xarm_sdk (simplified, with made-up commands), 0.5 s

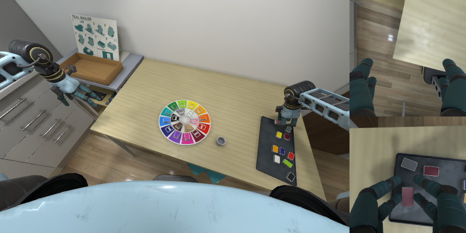R 457 -572 64, -12 -41 -91, -96 27 0, 17, tips 19 -17 131, 19 17 131, -19 18 132, -19 -18 132. L 439 443 195, 0 0 -100, 0 -100 0, 112, tips 19 66 131, 19 -66 131, -19 -66 131, -19 66 131. Base. Camera 122 3 613, 52 3 -85, 5 -100 0
right.set_servo_cartesian([456.6, -572.2, 63.7, -180.0, -25.1, -105.8])
right.set_gripper_position(130)
right.move_thumb(18.6, -16.6, 130.8)
right.move_index(18.6, 16.7, 131.1)
right.move_middle(-18.6, 18.1, 131.7)
right.move_ring(-18.6, -18.2, 131.6)
left.set_servo_cartesian([439.0, 442.9, 195.5, -180.0, 0.1, 0.0])
left.set_gripper_position(850)
left.move_thumb(18.6, 66.1, 131.0)
left.move_index(18.6, -66.1, 131.0)
left.move_middle(-18.6, -66.1, 131.0)
left.move_ring(-18.6, 66.1, 131.0)
base.move(0.0, 0.0, 0.0)

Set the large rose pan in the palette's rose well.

right.set_servo_cartesian([458.3, -454.0, 90.2, -180.0, -24.7, -104.0])
right.set_gripper_position(136)
right.move_thumb(18.6, -16.9, 130.9)
right.move_index(18.6, 17.3, 131.4)
right.move_middle(-18.6, 15.0, 130.8)
right.move_ring(-18.6, -15.3, 130.7)
left.set_servo_cartesian([439.1, 443.4, 195.2, -180.0, 0.1, 0.0])
base.move(0.0, -0.1, 0.0)
